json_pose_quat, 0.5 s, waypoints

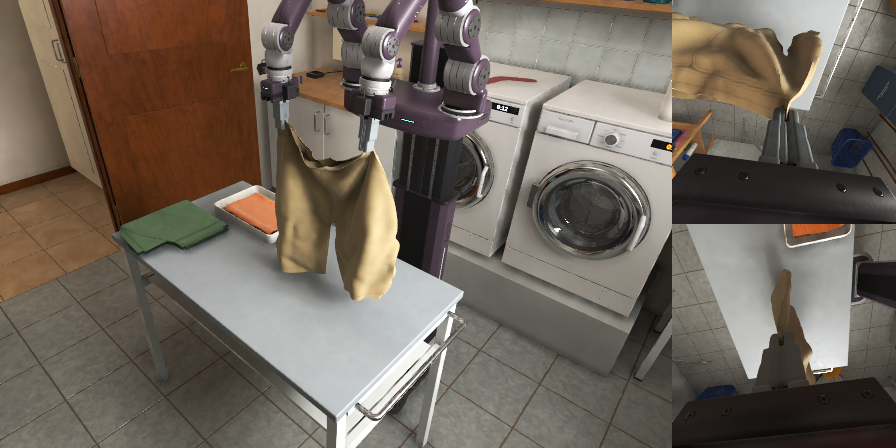R 470 -133 1290, 0 0 -100, -100 0 0, 3. L 480 167 1316, 13 0 -99, 0 100 0, 3. Base. Camera 1279 760 1727, -64 -55 -54, -66 75 2
{"right": {"position": [0.470, -0.133, 1.290], "rotation": [0.001, -0.706, 0.708, 0.000], "gripper": 0.003}, "left": {"position": [0.480, 0.167, 1.316], "rotation": [0.067, 0.000, 0.998, 0.001], "gripper": 0.003}, "base": [0.000, 0.000, 0.000]}

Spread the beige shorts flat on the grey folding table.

{"right": {"position": [0.448, -0.127, 1.292], "rotation": [0.001, -0.706, 0.708, 0.001], "gripper": 0.000}, "left": {"position": [0.455, 0.179, 1.314], "rotation": [0.051, 0.000, 0.999, 0.000], "gripper": 0.005}}
